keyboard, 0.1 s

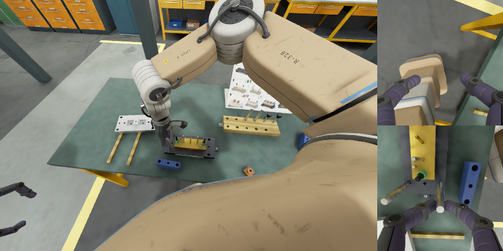R -90 494 258, 0 100 0, -11 0 -99, 8, tips 0 -12 145, 0 12 146. L -490 461 6, 1 100 0, -25 0 97, 58, tips 0 38 145, 0 -37 146. Base. Head -24 56. Camera 632, 0 83 56, 100 0 0

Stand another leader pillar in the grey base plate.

R> f1 x8
